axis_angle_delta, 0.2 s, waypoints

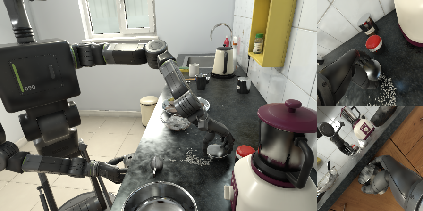R 364 221 854, 3 100 -9, 100 -3 0, 68, tips 15 5 124, 20 88 125, 4 89 125, -12 89 121, -28 89 109. L 593 454 934, 1 0 -100, -46 -89 -1, 72, tips 14 -2 124, 22 -89 125, 4 -89 125, -13 -82 121, -28 -84 109. Camera 980 -40 1410, -76 50 -42, 57 82 -6

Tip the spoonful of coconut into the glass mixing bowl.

right position: 0.0 0.0 0.0; gripper: 5.3; thumb: 0.1 2.2 -0.1; index: 0.0 -1.2 0.0; middle: 0.0 -0.6 -0.1; ring: 0.0 -0.4 0.0; little: 0.0 0.0 0.0
left position: 1.1 1.9 0.0; rotation: 0.37 0.11 0.92 2.4; gripper: 5.7; thumb: 0.2 -3.1 -0.2; index: -0.1 1.8 -0.1; middle: 0.0 0.9 -0.1; ring: 0.0 0.3 -0.1
